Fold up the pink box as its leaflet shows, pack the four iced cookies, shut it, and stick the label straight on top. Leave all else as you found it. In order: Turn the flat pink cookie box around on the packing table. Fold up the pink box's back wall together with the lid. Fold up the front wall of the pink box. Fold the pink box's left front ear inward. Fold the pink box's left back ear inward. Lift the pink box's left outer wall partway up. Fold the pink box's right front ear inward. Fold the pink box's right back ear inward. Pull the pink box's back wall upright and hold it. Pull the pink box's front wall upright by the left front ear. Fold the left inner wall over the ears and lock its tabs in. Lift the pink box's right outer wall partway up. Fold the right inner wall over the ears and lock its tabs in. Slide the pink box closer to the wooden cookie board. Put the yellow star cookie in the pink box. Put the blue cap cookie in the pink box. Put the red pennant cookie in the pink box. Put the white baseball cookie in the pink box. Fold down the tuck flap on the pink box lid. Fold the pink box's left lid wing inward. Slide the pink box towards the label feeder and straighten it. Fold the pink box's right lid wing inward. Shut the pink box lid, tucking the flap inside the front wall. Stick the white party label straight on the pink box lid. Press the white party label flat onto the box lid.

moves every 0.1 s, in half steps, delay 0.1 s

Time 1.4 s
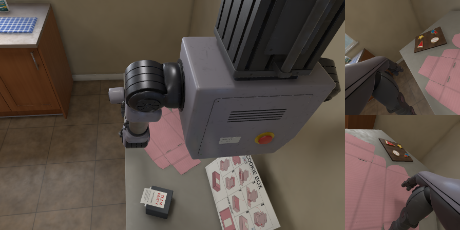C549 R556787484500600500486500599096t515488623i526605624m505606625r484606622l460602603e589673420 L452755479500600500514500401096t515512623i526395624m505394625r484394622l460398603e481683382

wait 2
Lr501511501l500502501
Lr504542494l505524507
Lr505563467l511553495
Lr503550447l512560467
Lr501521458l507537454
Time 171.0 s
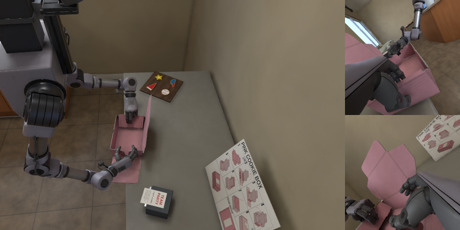C549 R460790435500514599599487502062t519507624i524582625m505587626r489540566l473538559e379737380 L457798492503596473488527595033t514477623i523429625m505429626r488458557l472461552e382739513

R497492499t491495499m500499499
R496486500t492497499m500499499
R497482499t495501500m500498500 Lt501497500
R500484500t498504500m500497500
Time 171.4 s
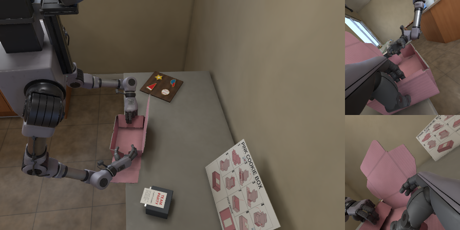C549 R460788435500514599599488502068t511502623i524582625m505586625r489540566l473538559e377736379 L456798492503596473488527595033t514476623i523429625m505429626r488458557l472461552e382739513

Rt503507501
Rt505507501
hold
Rt503495500i501506500m500505500 Lm500502499
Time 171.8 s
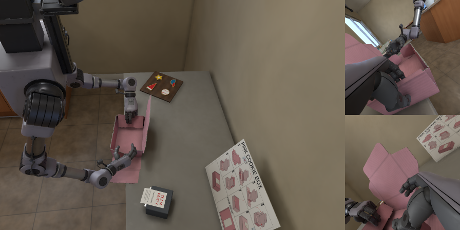C549 R460786435500514599599488502059t513509624i524582625m505583625r489540566l473538559e376736379 L456798492503596473488527595032t515476624i523429625m505429626r488458557l472461552e382739513

Rt502483500i500505501m500519500
Rt502478498
Rt501479496i500503501m500515500 Lt500498500
Rt500483495i500504501m500508500
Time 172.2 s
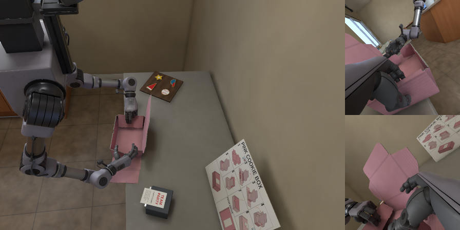C549 R460786435500514599599488502084t515494624i524588626m505598625r489540566l473538559e376736379 L456798492503596473488527596032t515476624i523429625m505429626r488458557l472461552e382739513

Ri500505500
Ri501506500
Ri501506499
Ri501505500
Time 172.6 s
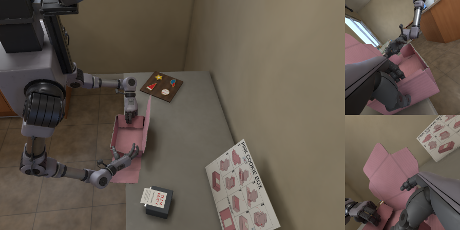C549 R460786435500514599599488502096t515478619i525594627m505606625r489540566l473538559e376736379 L456798492503596473488527595032t515476624i523429625m505429626r488458557l472461552e382739513

Ri501505499 Lt500499499
Ri501505499
Ri501506498
hold
